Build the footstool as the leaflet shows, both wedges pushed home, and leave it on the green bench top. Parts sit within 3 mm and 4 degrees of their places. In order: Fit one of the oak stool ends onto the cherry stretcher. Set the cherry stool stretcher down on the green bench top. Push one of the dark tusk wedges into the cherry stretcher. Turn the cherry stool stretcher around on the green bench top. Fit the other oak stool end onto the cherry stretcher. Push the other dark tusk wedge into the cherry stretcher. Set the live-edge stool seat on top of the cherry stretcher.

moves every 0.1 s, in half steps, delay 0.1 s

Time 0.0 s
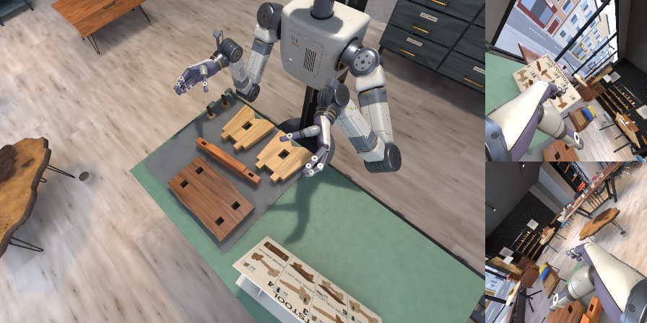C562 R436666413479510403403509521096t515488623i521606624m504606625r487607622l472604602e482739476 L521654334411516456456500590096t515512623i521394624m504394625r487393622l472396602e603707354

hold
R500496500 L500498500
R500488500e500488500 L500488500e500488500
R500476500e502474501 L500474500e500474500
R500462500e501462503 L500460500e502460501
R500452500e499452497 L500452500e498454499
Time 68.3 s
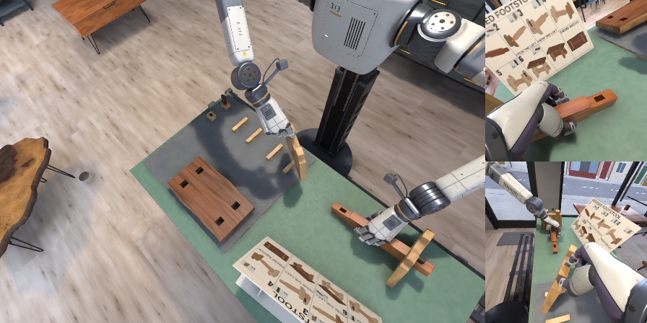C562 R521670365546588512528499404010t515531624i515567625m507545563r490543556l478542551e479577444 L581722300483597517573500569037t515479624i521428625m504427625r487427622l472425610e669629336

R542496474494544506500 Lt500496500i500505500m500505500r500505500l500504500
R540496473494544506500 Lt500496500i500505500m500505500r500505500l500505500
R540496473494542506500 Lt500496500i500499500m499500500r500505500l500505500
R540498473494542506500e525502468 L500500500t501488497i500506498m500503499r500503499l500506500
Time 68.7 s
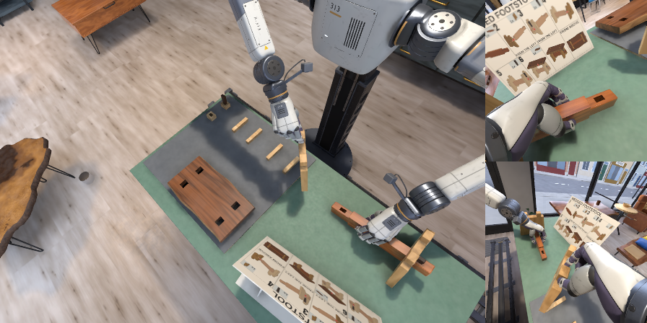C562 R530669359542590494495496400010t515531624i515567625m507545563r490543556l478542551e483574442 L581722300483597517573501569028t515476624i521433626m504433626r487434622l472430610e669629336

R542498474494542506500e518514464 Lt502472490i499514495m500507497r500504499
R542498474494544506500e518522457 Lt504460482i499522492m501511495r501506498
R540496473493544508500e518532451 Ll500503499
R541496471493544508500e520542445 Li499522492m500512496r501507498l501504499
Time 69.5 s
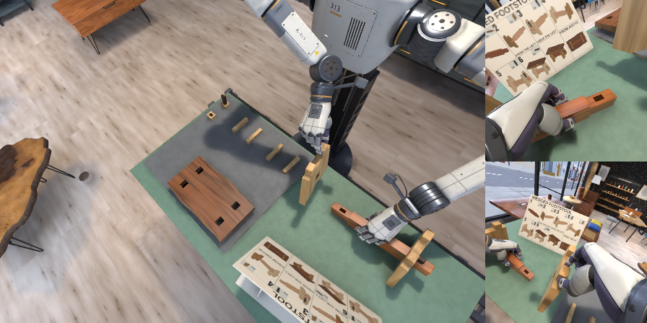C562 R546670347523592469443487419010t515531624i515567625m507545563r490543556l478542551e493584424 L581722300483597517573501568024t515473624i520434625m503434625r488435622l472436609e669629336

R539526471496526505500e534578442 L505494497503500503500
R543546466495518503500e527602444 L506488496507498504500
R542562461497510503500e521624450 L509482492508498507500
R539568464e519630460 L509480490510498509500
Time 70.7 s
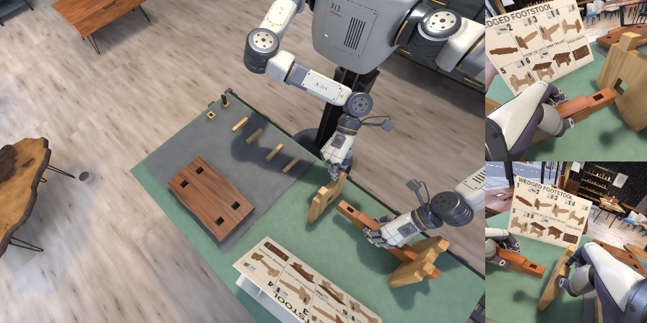C562 R559690334516593467427489432010t515531624i515567626m507545563r490543556l478542551e500629408 L583713297471591530573501568024t516473624i520434625m504434625r488435622l472436609e672627339

R508508494509498490500e500542506 L501492496501498503500
R513510492506498494500e508534501 L500498500
R516508490e516528497
R515508492e516520495 Lt502462482l500502500
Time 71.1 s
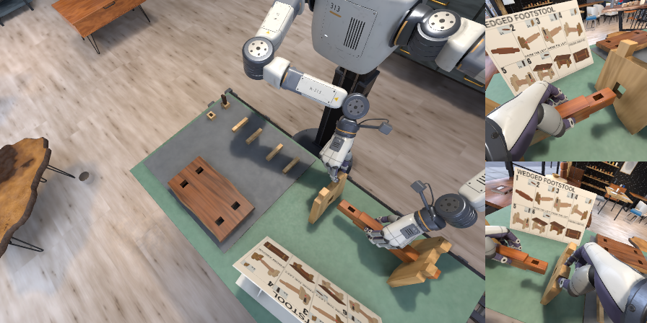C562 R560690333523593473427498432010t514531624i516567625m507545563r490543556l478542551e499637410 L584712297468589533573501568024t516473624i520434625m504434625r488435622l472437609e673627339

hold
hold
Rt507537482i507459479
hold
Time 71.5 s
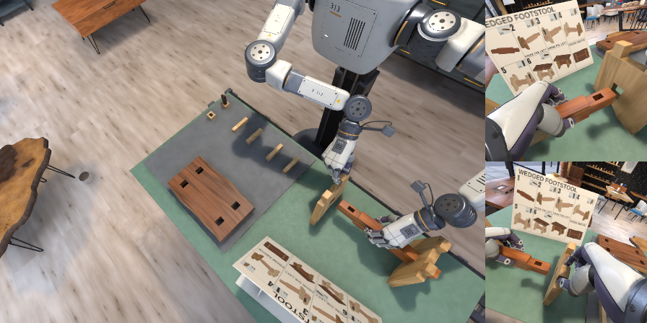C562 R561690331524593473427499432010t513531624i516567625m507545563r490543556l478542551e500639409 L584712297468589533573501568024t516473624i519434625m504434625r488435622l472437609e673627339

hold
R506508500503496499500 L501502498
R509508497503492499500e504518501 L501504498
R512506495503490499500e506524502 L497506501
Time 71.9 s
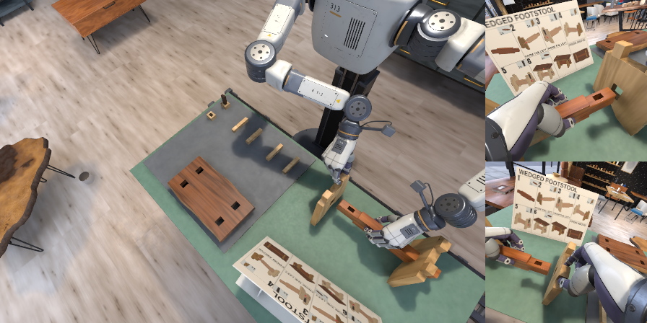C562 R561690331524593473427499432010t514531624i516567625m507545563r490543556l478542551e500639409 L584712297468589533573501568024t516473624i519434625m504434625r488435622l472437609e672627339

R515504494501488498500e505528504 L495504503
R513504494500488500500e506520502 L494502504
R509504497e503518503
R506504500503494499500e504512501 L497498503
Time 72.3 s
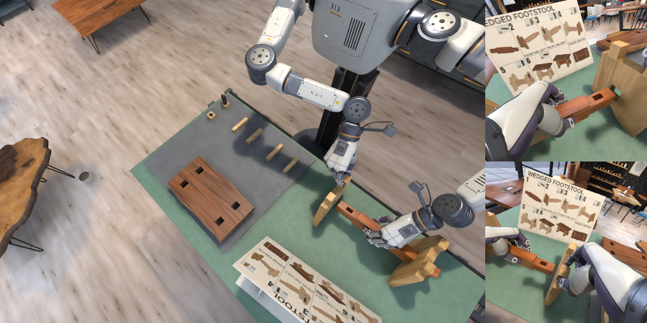C562 R563690329526593475432499427010t514531624i516567625m507545563r490543556l478542551e501643410 L583713297468589532573501568024t516473624i519434625m504434625r488436622l472437609e672627339

Lt501462483
R502504501501498498500
R501504503
hold
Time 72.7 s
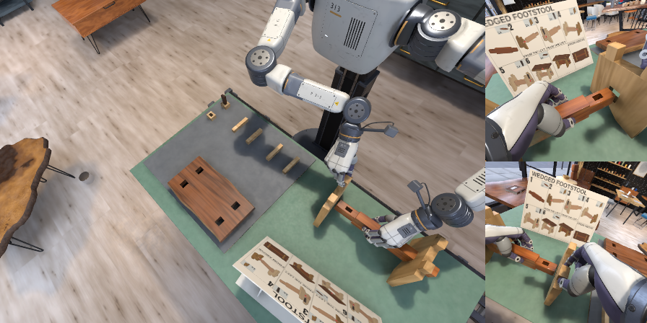C562 R564690329526593476434499425010t514531624i516566625m507545563r490543556l478542551e501644410 L582713297468589532573501568024t516473624i519434625m504435625r488436622l472437609e672627339

R502504501t507538481 L499500502
Re506512500 L494498506
R503504499e508522502 L490498511
R503504499e510524501 L486498512
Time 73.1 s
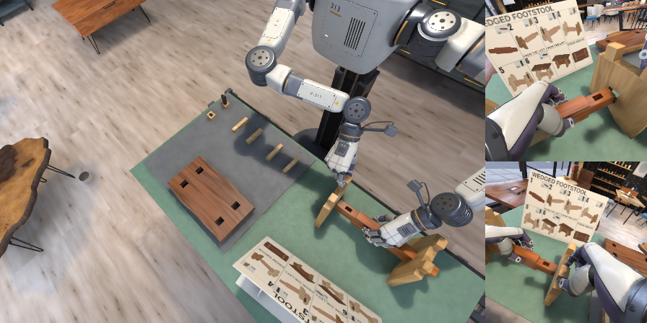C562 R564690329526593476434499425010t514530624i516566625m507545563r490543556l478542551e501645410 L582713298468589532573501568024t515473624i519434625m504435625r488436622l472437609e672627339

R503504499e510522501 L482498515
R503504499e506510500 L480498517
L480498517
R503504499 L483498513
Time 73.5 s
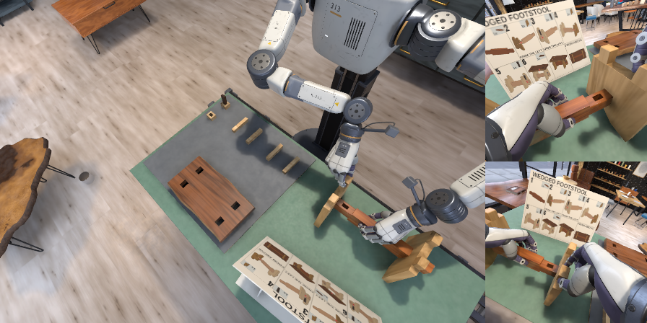C562 R564690329526593476434499425010t515530624i516566625m507545563r490543556l478542551e502649411 L579713301468589532573501568024t515473624i519434625m504435625r488436622l472437609e671628338

L489498509
hold
hold
hold
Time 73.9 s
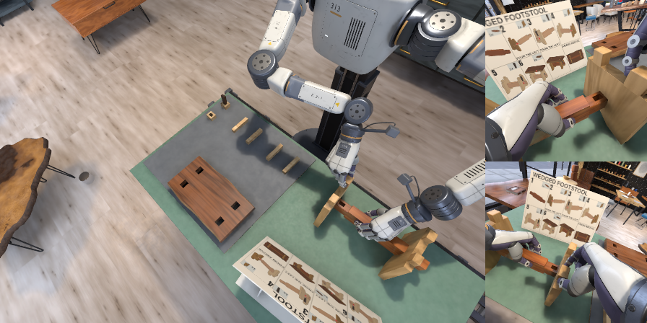C562 R565690329526593476434499425010t515530624i516566625m507545563r490543556l478542551e503649411 L577713303468589532573501568024t515473624i519434625m504435625r488436622l472437609e671628338

R502504501501496498500 L492498506
R503504499501494498500 L483498513t500462483i501522493r500506498
R503504499503492499500 L471498524
R503502499502494501500 L465498531
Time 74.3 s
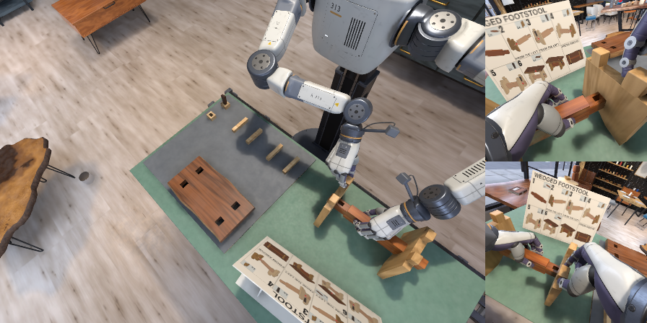C562 R565690328527593476435499424010t515530624i516566625m507545563r490543556l478542551e502649411 L576713304468589532573501568024t515473624i520434625m504435625r488436622l472437609e671628338

R502502501500496500500 L467498531
L472500527
R502504501501498498500 L481500521
L485498514
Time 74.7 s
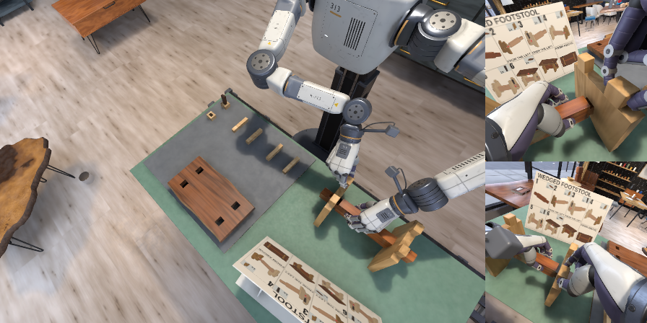C562 R565690328527593477437499422011t516530624i515566625m507545563r490543556l478542551e502648411 L570713309468589532573501568024t515473624i521434625m504435625r487436622l472437609e669628336

L491498508
hold
hold
hold
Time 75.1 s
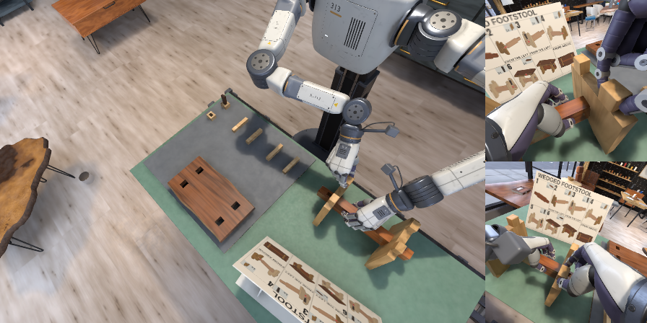C562 R565690328527594477437499422011t516530624i515566625m507545563r490543556l478542551e502648411 L569713310468589532573501569024t514473624i521434625m504435625r487436622l472437610e668628336

hold
hold
R500502500
R501502498500500500500t504531487i506469487
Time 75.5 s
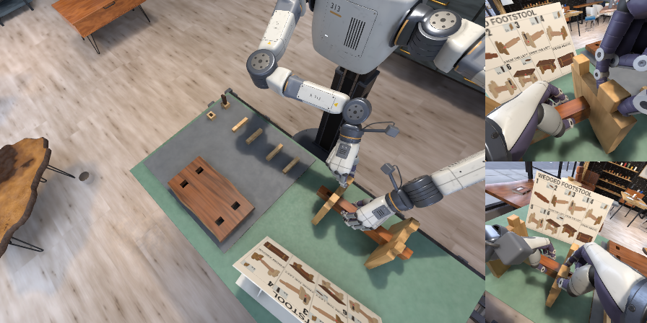C562 R565690328527593477437499422011t516530624i515566625m507545563r490543556l478542551e502648411 L568713311468589532573501569024t514473624i521434625m504435625r487436622l472437610e668628336

Rt501511497i502489497 L501498498
R501500498t500499500i500501500
R499492502t500498500i500504500
R496480505t500501500i500501500
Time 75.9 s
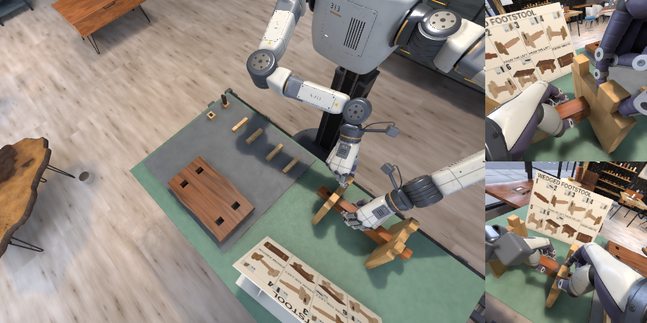C562 R565690328527594477437499422013t516527625i515566625m507545563r490543556l478542551e502648411 L568713311468589532573501568024t514473624i521434625m504435625r487436622l472437610e668628336

R487462513t500499499i500502500
R478454522t500498499i500502500
R464466539t500496499m500500501e456482519 Lt502461482i500521492m500511496l501503499
R453486554t500496500i500499500m500499505r500499502l500500503e441492533
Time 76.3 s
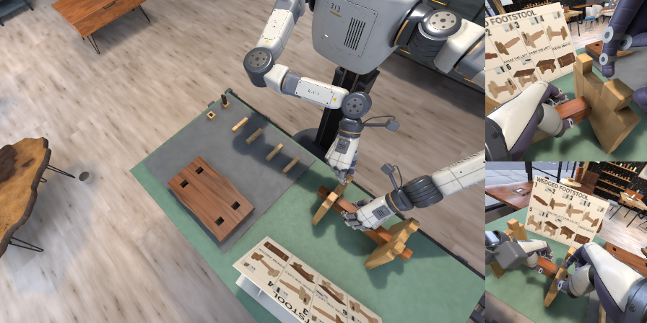C562 R564685330527593477437499422016t516526624i515569625m507545563r490543556l478542551e499646412 L568713311468589532573501568024t514473624i521434625m504435625r487436622l472437610e668628336

R437502570500502500500t499498501i500499501m500500506r500498506l500499504e426506552
R427508581t499500501m500500506r500499504l501498506e420510564 Li498520493
R421512588500504500500m500500503r500499506l500499503e419510575
R420514590m500500502r500499505l500500502e421508582
